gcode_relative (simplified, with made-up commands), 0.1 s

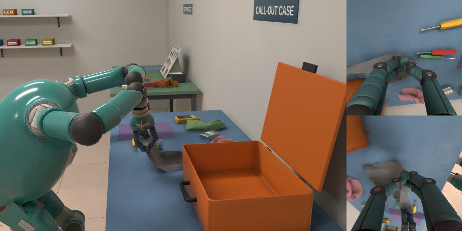R 440 -223 907, 16 19 -97, -99 0 -16, 0, tips 0 -3 145, 12 0 145, -12 4 147. L 442 -49 907, 16 -1 -99, 24 97 3, 0, tips 0 0 145, 12 3 143, -12 -4 148. Base. Camera 346 -1591 1419, 13 95 -27, 99 -14 -1

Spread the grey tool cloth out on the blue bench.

T1 G91 G1 X-5.9 Y0.0 Z-5.8 A0.0 B1.0 C0.0 S0.1
T2 G91 G1 X-6.1 Y0.1 Z-5.9 A0.0 B1.1 C-0.2 S0.0
